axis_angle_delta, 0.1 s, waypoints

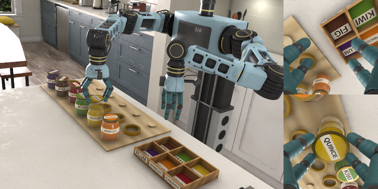R 583 -4 134, 0 0 -100, 92 -38 0, 46, tips 19 -31 131, 19 31 131, -19 32 131, -19 -33 131. L 426 238 149, 0 0 -100, 53 85 0, 60, tips 19 38 131, 19 -38 131, -19 -38 131, -19 38 131. Base. Camera 1070 891 576, -57 -73 -38, -81 59 9

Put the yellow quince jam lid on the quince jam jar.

right position: 0.0 -0.1 0.0; rotation: 0.62 0.78 0.13 0.1; gripper: 4.5; thumb: 0.0 0.0 0.0; index: 0.0 0.0 0.1; middle: 0.0 -0.1 0.1; ring: 0.0 0.1 0.0
left position: 0.0 -0.1 0.0; rotation: 0.93 -0.33 -0.15 0.2; gripper: 6.0; thumb: 0.0 0.0 0.0; index: 0.0 0.0 0.0; middle: 0.0 -0.1 0.0; ring: 0.0 0.1 0.0
base: 0.0 0.1 0.0
